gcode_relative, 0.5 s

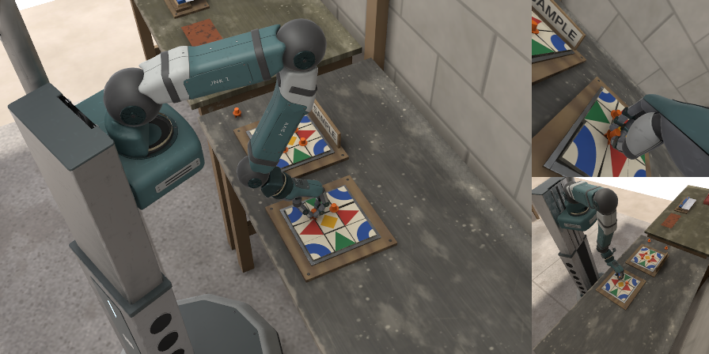R 351 -188 48, 5 -14 -99, 88 -46 11, 1, tips 13 39 122, 26 59 126, 6 52 123. Base. Camera -341 -928 1340, 40 53 -75, 74 -67 -7

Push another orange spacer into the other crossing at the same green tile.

G91 G1 X-13.8 Y-4.1 Z26.7 A5.0 B7.4 C-1.5 S0.0
